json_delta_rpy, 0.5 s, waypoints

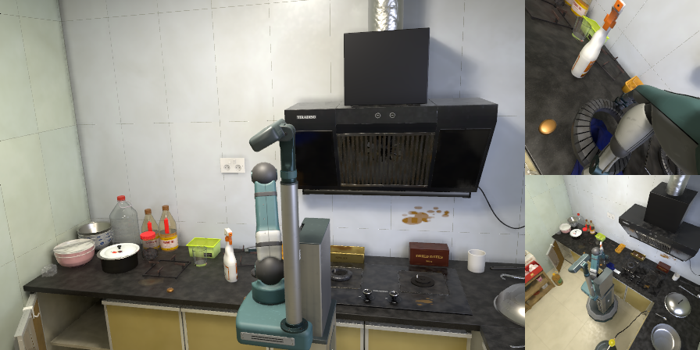R 204 -394 135, 0 0 -100, 31 -95 0, 96, tips 16 -22 118, 21 106 124, 4 106 126. Base. Camera -344 1422 1041, 27 -93 -23, -96 -27 -5

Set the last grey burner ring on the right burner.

{"arm": {"position": {"x": -0.3, "y": -0.1, "z": 0.6}, "thumb": {"thumb_x": -3.4, "thumb_y": 18.1, "thumb_z": 4.1}, "index": {"index_x": -1.2, "index_y": -30.7, "index_z": 4.9}, "middle": {"middle_x": 0.5, "middle_y": -16.4, "middle_z": 0.9}}, "base": {"forward": -13.6, "left": 0.3, "turn_left": -2.0}}
